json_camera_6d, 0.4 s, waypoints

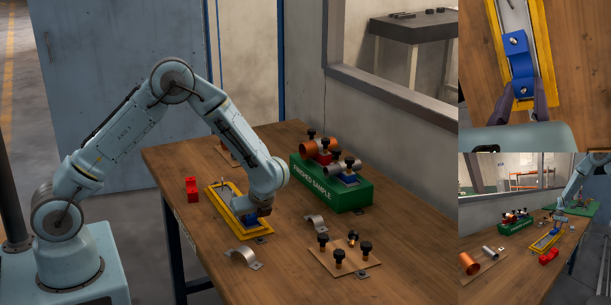R 70 169 1404, -14 60 79, 93 -20 31, 31. Base. Camera 774, -6 -91 -41
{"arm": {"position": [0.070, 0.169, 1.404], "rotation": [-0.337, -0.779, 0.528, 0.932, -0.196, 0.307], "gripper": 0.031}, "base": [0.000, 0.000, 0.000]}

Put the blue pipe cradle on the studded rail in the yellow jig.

{"arm": {"position": [0.070, 0.172, 1.405], "rotation": [-0.337, -0.779, 0.528, 0.932, -0.196, 0.307], "gripper": 0.047}, "base": [0.000, 0.000, 0.000]}
